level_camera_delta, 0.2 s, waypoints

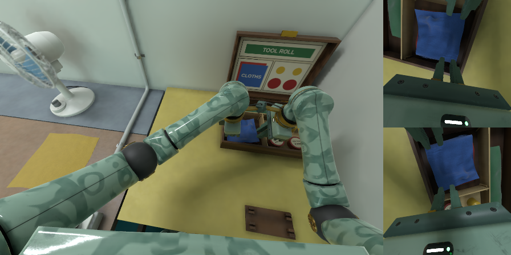R 260 476 315, -18 96 22, 15 -19 97, 15. L 157 480 327, 23 96 15, -14 18 -97, 15. Base. Head 3 54. Camera 1328, 0 81 58, 100 0 0

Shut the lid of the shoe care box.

R500497500 L499497500 B500500500 E501500
